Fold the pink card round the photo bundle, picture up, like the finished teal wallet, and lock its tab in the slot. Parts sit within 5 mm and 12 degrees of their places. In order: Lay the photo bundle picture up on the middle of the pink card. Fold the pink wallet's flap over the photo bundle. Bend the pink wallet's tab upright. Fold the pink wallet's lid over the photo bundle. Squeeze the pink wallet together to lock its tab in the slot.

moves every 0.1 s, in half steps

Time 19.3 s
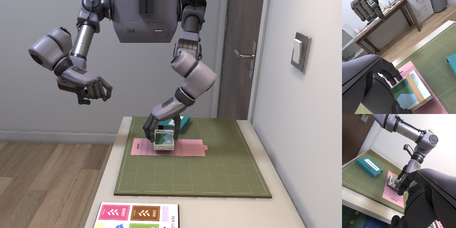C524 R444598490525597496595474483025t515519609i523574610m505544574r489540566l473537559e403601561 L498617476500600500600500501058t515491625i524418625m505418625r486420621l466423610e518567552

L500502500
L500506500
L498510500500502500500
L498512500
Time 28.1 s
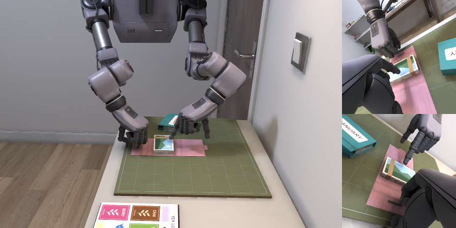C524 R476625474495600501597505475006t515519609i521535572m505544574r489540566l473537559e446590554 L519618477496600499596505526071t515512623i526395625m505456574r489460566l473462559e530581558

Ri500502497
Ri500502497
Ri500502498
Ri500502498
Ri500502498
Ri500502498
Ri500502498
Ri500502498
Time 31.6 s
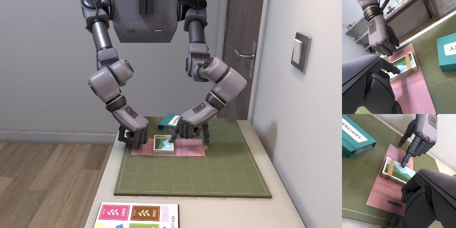C524 R477625474495600501597505475009t515519609i522542564m505544574r489540566l473537559e446590554 L519622476494600498596507526071t515512623i526395624m505456574r489460566l473462559e530582558

L500514504
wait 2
R500504502
R500508500
R500512500502498502500 Li500501500
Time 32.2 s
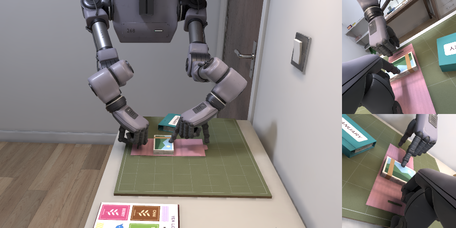C524 R477626474495600501597505475009t515519609i522542564m505544574r489540566l473537559e446590554 L519622476493600498596507526071t515512623i526395624m505456574r489460566l473462559e530582558

R498512500 L500516502
R498510502500500500500
R498510502
R500508502 Li500502500
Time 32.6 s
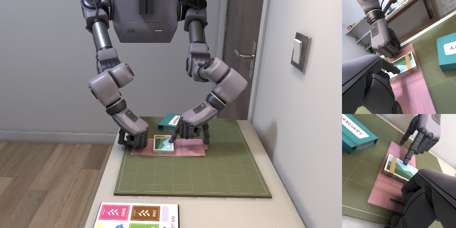C524 R476628473495600502597506475009t515519608i522542564m505544574r489540566l473537559e446590554 L519622476493600498596507526072t515512623i526395624m505456574r489460566l473462559e531581558

R500500502
Li500502500
hold
L498514504i500501500
hold
Li500500499
hold
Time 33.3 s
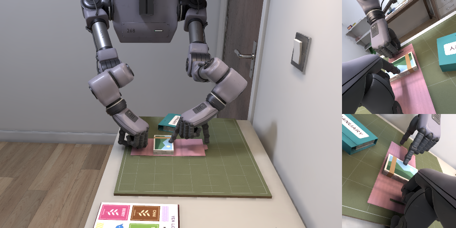C524 R477628474495600502597506475009t515519609i522542564m505544574r489540566l473537559e446590554 L519622476493600498596507526072t515512623i526395624m505456574r489460566l473462559e531582558

R504502500 Li500499499
R508504500 Li500499499
R512504503
R512504505 Li500498499
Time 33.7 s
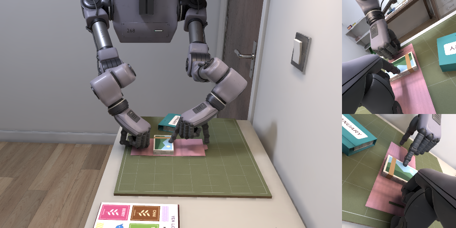C524 R478628473495600502597506475009t515518608i522542564m505544574r489540566l473537559e447589554 L519622476493600498596507526072t515512623i526395624m505456574r489460566l473462559e531582558

R512506503
R510506502
R508504502 Li500498499
hold
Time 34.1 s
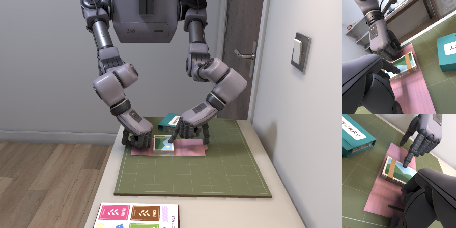C524 R480628473494600502597506475010t515517609i522542564m505544574r489540566l473537559e448589554 L519622476493600498596507526072t515512623i526394624m505456574r489460566l473462559e531582558

Li500497498
hold
hold
Li500497498
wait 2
L498514504i500496498
hold
R504506504
L498516504
hold
R504504504
R504498504
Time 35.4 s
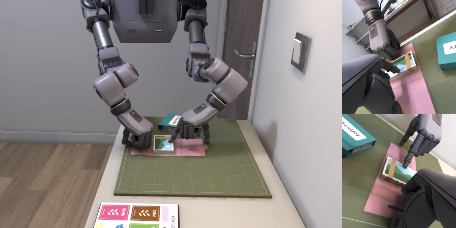C524 R480628473494600502597506475011t514517609i522542564m505544574r489540566l473537559e448589554 L520622476493600498596507526073t515512623i526392624m505456574r489460566l473462559e531582558

R504492502
R506490502
R506488502
R508488502 Li500498499
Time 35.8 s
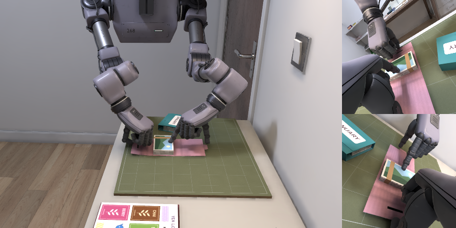C524 R480626473494600502597506475011t514517610i522542564m505544574r489540566l473537559e448588554 L520622476493600498596507526073t515512623i526392623m505456574r489460566l473462559e531582558

R510488502
R512488503
R514490503
R516490503
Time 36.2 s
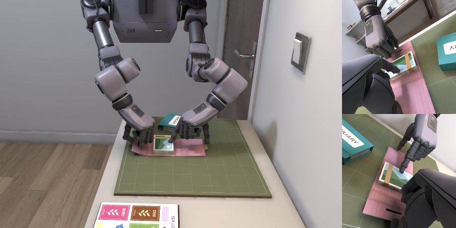C524 R481624473494600502597506475013t514515610i522542564m505544574r489540566l473537559e449587554 L519622476493600498596507526072t515512623i526393624m505456574r489460566l473462559e531582558

R518492503
R520492503
R522494503500500496500
R520494503498500492500
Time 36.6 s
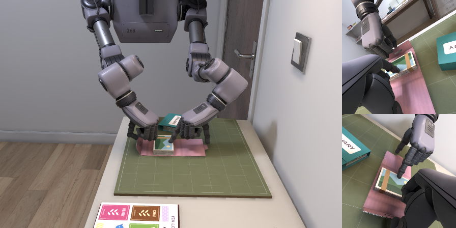C524 R485621473496600501597504476011t515517609i522542564m505544574r489540566l473537559e451586553 L520622476493600498596507526073t515512623i526392623m505456574r489460566l473462559e531582558

R518496503497500486500 L496514504
R516500505497500482500 Li500499499
R512504505495500480500
R512504503493500474500
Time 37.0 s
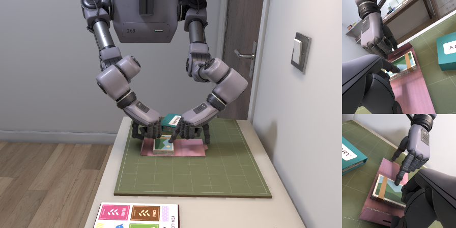C524 R489621474509600498597491476010t515518609i522542564m505544574r489540566l473537559e450589555 L520622476493600498596507526073t515512623i526392623m505456574r489460566l473462559e531582558

R510506502492500468500 L496516504
R506508502492500468500 Li500500499
R504510504493502470500
R502512504493502474500
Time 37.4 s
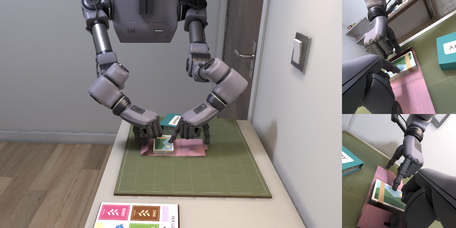C524 R491622474531595492592468476009t515519608i522542564m505544574r489540566l473537559e444595559 L520622476493600498596507526073t515512623i526393624m505456574r489460566l473462559e531582558

R502514502497500482500
R500514502498500492500
R500508502
Rt500499500
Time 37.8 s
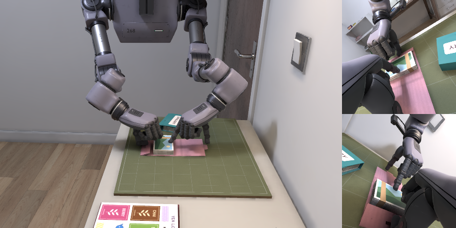C524 R492624474536593491590463477009t515519608i522542564m505544574r489540566l473537559e442597560 L520622476493600498596507526073t515512623i526393624m505456574r489460566l473462559e531582558

R496498502502500504500
R492488502503500512500 Li500500499
R486482499505500522500
R476486499507500528500
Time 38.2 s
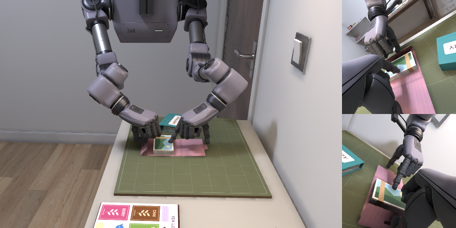C524 R489621474525596494593474476010t515518608i522542564m505544574r489540566l473537559e444595559 L520622476493600498596507526073t515512623i526393624m505456574r489460566l473462559e531582558

R470500501509500528500
R470516501507500524500
R480526501505500518500
R492530502503500512500
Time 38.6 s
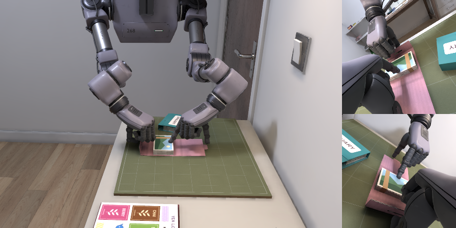C524 R484625474510599498596490475010t515518608i522542564m505544574r489540566l473537559e446592556 L520622476493600498596507526073t515512623i526393624m505456574r489460566l473462559e531582558

R504526502 Li500501500
R512516503500498502500
R514506501
R514502501
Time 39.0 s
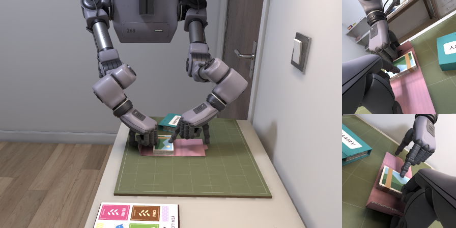C524 R486627473508600498597492476010t515518608i522542564m505544574r489540566l473537559e447591556 L519622476493600498596507526072t515512623i526393624m505456574r489460566l473462559e531582558

R510500502
R506498502
R504494502 Li500500499
R502492502498500496500
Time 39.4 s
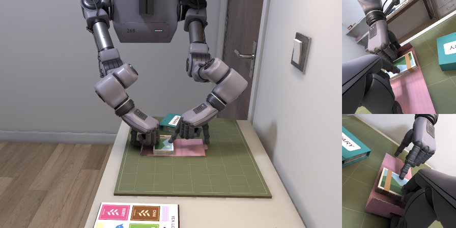C524 R487627474509600498597491476011t515517609i522542564m505544574r489540566l473537559e448591556 L519622476493600498596507526072t515512623i526393624m505456574r489460566l473462559e531582558

R502490502497500488500 L498514504
R502488502495502482500
R504486502495502478500 L498516504
R506486502495500478500 L498516504i500499499
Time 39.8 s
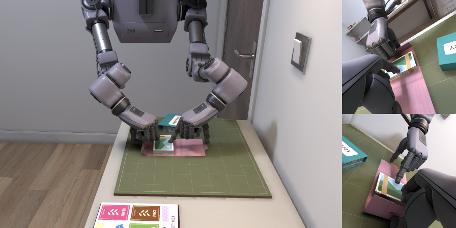C524 R488624474522597495594478476012t515516609i522542564m505544574r489540566l473537559e445594558 L519622476493600498596507526072t515512623i526393624m505456574r489460566l473462559e531582558

R508488502495500480500 Li500499499
R512490503495500482500
R514494503497500486500
R516500503500500492500
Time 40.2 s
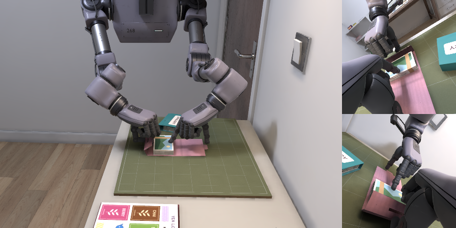C524 R490621473532594492592467477010t515518608i522542564m505544574r489540566l473537559e443596559 L519622476493600498596507526072t515512623i526393624m505456574r489460566l473462559e531582558

R512502503500500496500 Li500498499
R502502504500500496500
R488500503498500494500
R472498503
